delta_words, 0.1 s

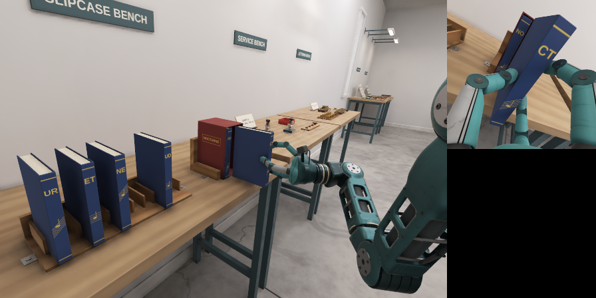R 156 263 699, -78 -4 62, 62 0 79, 46, tips 0 -15 153, 34 20 153, -35 20 153. Base. Camera 377, 2 32 95, 100 -5 0

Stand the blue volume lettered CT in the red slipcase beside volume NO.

R left 1 down 5 away 1 cw 1 tipleft 1 close 15t500525486i492496498m508495498
